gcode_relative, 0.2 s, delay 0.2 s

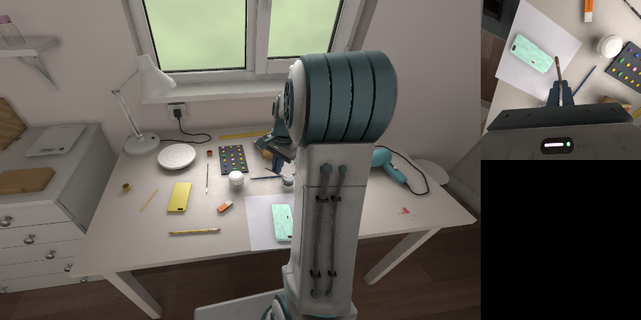R 486 -87 909, -2 2 -100, 85 52 -1, 5. Base. Head -11 42. Camera 5 134 1421, 72 -14 -67, -20 -98 0

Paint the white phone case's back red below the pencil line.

G91 G1 X1.8 Y-4.2 Z-14.6 A-6.5 B-2.0 C-10.7 S0.4
